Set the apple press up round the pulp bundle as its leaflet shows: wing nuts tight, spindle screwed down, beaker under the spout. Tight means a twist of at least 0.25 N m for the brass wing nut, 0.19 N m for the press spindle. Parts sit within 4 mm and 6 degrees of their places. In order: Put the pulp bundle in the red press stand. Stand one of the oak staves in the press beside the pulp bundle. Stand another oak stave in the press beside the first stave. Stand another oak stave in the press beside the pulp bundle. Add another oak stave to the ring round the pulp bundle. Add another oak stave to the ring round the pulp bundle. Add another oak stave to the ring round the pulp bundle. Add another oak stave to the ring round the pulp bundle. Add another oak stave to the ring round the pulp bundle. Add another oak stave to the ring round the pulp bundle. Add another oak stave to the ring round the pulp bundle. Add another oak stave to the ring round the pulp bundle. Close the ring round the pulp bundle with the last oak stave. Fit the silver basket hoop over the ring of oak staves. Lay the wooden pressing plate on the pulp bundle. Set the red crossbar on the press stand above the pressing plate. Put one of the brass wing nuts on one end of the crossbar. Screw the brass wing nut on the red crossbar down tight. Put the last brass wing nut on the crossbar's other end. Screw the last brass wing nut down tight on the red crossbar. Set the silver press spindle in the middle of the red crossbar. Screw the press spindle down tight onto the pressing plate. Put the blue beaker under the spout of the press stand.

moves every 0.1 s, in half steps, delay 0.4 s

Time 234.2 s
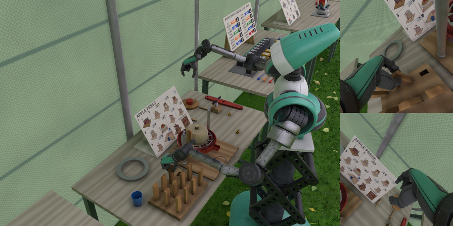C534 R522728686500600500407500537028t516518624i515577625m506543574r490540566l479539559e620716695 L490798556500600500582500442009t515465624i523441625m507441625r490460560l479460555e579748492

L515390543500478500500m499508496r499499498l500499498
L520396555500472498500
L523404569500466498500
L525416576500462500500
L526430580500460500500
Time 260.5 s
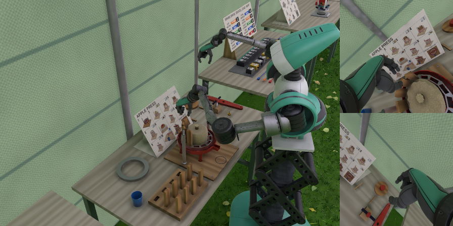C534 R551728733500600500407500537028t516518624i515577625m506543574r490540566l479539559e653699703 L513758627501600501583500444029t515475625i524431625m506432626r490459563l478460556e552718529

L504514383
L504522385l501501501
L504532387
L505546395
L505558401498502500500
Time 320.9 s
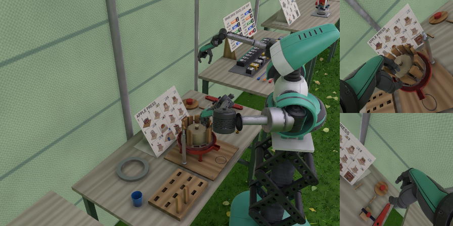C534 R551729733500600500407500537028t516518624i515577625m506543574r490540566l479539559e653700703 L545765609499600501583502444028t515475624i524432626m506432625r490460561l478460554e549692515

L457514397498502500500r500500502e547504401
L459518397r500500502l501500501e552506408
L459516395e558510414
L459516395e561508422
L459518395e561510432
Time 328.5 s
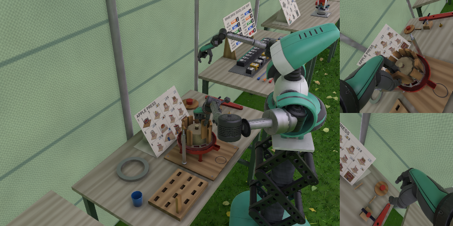C534 R551728733500600500407500537028t516518624i515577625m506543574r490540566l479539559e653699703 L538762605500600500544499410009t514467624i523443626m506442625r490457556l478459551e552690501

L500522500
L500522498
L500524498
L500522500
L500514500
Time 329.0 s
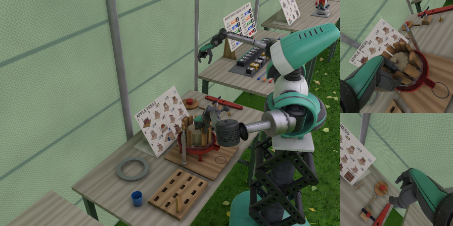C534 R551728733500600500407500537028t516518624i515577625m506543574r490540566l479539559e653699703 L538774605501600500544500410009t514467624i523443626m506442625r490457556l478459551e552698503

L500504500m500505498
hold
hold
L500500500t501493498i499505498m500503499
Lt500501500i500501500m500501500
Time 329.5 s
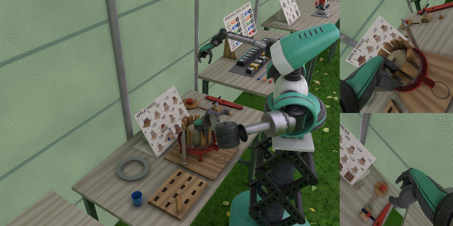C534 R551728733500600500407500537028t516518624i515577625m506543574r490540566l479539559e653699703 L538780605500600500544500410009t514467624i523443626m506442625r490457556l478459551e552701503

Li500499500m500499500
Lt500501500i500498500m500498500
Lt500501500i500497500m500497500
L500494500t500502500i500497500m500497500
L500472500t501507500i500491500m500493500r500502504l500501503e500480496
L500446498t501505500m500493500r500501503e501466490
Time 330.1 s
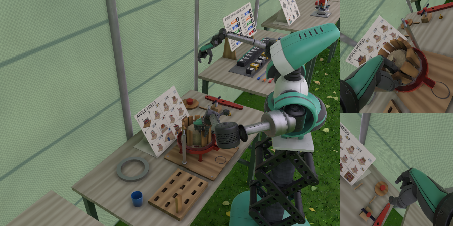C534 R551728733500600500407500537028t516518624i515577625m506543574r490540566l479539559e653699703 L538780605500600500544500410012t514469624i523442626m506441625r490457556l478459551e552701503

L497426486500498500500r500502507l501502506e506454478
L490424471500496500500r500500504e512454467
L478446439500492500500r500500504l500500503
L466478412500488500500r500500502l500500502
L459502395500484500500r500500502
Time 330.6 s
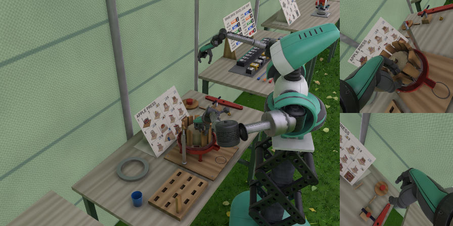C534 R551728733500600500407500537028t516518624i515577625m506543574r490540566l479539559e653699703 L538775605500600500544500410025t514474624i523434626m506434625r490458558l478459553e552698503

R500498498 L456512391500484500500
L458518389498484500500r500500502l501500501e549504424
L456518391498484500500r500501501l501500501e551502430
L457516393500484500500r500501501e552504438
L456516391500484498500
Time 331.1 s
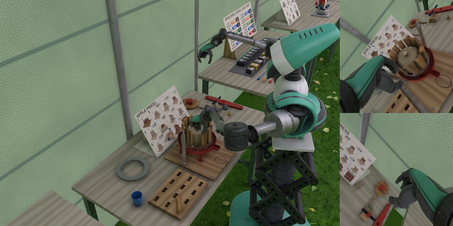C534 R551728733500600500407500537028t516518624i515577625m506543574r490540566l479539559e653699703 L531764589500600500551501414028t515475624i523432626m506432625r490459564l478461558e558692487

L458518389500484498500
L456516389500484500500
L456518391498484500500
L456518391498484500500
L456518391498484500500
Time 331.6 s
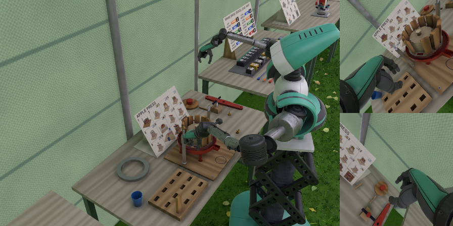C534 R551729733500600500407500537028t516518624i515577625m506543574r490540566l479539559e653699703 L521769562500600500563500422028t515475624i523432626m506432625r490460566l479461559e571694470

L456516391500484500500e535500478
L457520393500484500500
L459528395500484502500
L463552404500486500500
L468570420500488500500
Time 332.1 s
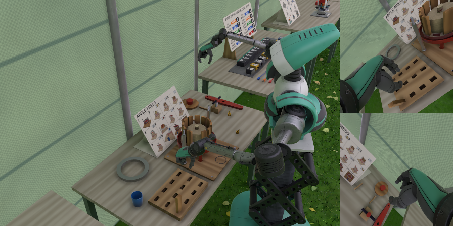C534 R551728733500600500407500537028t516518624i515577625m506543574r490540566l479539559e653699703 L510773534500600500573500432028t515475624i523432626m506432625r490460566l479461559e583697460

L480586449498492500500
L490590475
L498580494
L500560500
L500534502
